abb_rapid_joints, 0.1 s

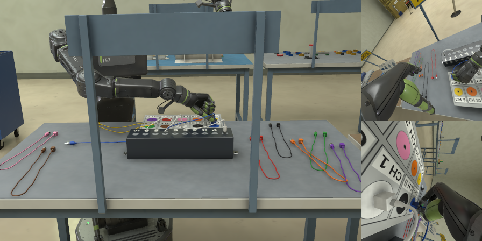R joints 66 -7 -86 65 -89 29 87, 474 282 77, 58 51 -63, -65 76 2, 0, tips 13 39 123, 16 55 126, 7 44 67, -10 40 59, -21 40 54. L joints 101 83 -65 115 87 -91 31, 405 383 346, 0 0 -100, -100 0 0, 96, tips 15 12 123, 21 -106 124, 4 -106 125, -13 -107 122, -28 -104 102. Torso joints 457. Base. Camera 1727 -369 530, -88 36 -31, 39 92 -2
T_ROB_R: MoveAbsJ [65.9,-6.6,-85.6,64.8,-89.0,29.1,87.1], vmax, fine, tool0;
T_ROB_R: g_MoveTo 0.0;
T_ROB_R: Set_thumb [12.7,38.5,123.1];
T_ROB_R: Set_index [16.2,54.7,125.6];
T_ROB_R: Set_middle [6.6,43.8,67.1];
T_ROB_R: Set_ring [-9.5,40.0,59.3];
T_ROB_R: Set_little [-20.8,40.3,53.7];
T_ROB_L: MoveAbsJ [100.8,83.0,-64.9,115.2,86.8,-90.5,31.5], vmax, fine, tool0;
T_ROB_L: g_MoveTo 96.0;
T_ROB_L: Set_thumb [15.1,12.0,123.1];
T_ROB_L: Set_index [21.1,-105.6,124.2];
T_ROB_L: Set_middle [4.0,-106.2,125.3];
T_ROB_L: Set_ring [-12.5,-106.9,121.5];
T_ROB_L: Set_little [-28.1,-104.4,102.2];
Set_torso [456.9];
Set_base [0.0,0.0,0.0];

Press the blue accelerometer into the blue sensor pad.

T_ROB_R: MoveAbsJ [65.5,-6.9,-85.9,63.6,-88.8,29.7,86.4], vmax, fine, tool0;
T_ROB_R: Set_thumb [16.7,56.5,116.1];
T_ROB_R: Set_index [20.2,32.7,115.6];
T_ROB_R: Set_middle [6.6,43.7,64.8];
T_ROB_R: Set_ring [-9.5,41.0,57.1];
T_ROB_R: Set_little [-21.1,40.7,52.4];
T_ROB_L: MoveAbsJ [100.8,82.9,-64.9,114.9,86.8,-90.5,31.3], vmax, fine, tool0;
Set_base [0.0,0.1,0.0];
